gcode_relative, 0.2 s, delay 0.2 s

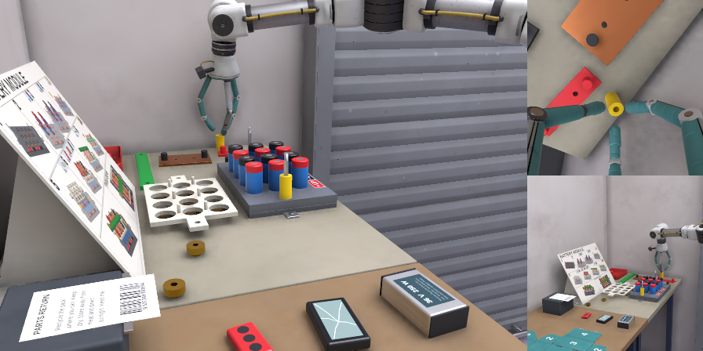R 695 -678 63, 6 -22 -97, 27 -94 22, 30, tips 0 -21 199, 18 11 200, -18 10 200. Base. Camera 739 512 320, -13 -94 -31, -99 13 -1

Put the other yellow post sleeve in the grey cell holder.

G91 G1 X2.0 Y-1.7 Z-11.9
